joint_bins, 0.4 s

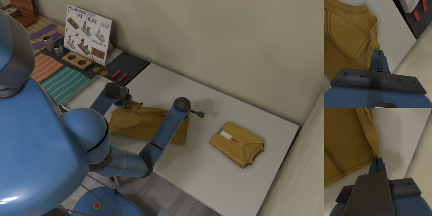R joints -3 20 93 12 -85 -111, 649 -142 49, 46 23 -86, 77 38 51, 5. L joints -25 7 125 -25 -110 -52, 491 121 116, 46 22 -86, 77 37 51, 2. Torso joints 612. Base. Camera -83 -667 1129, 48 45 -75, 63 -77 -6

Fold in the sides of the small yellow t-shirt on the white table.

129 126 130 129 130 127 18 125 125 129 125 131 131 0 128 128 128 128
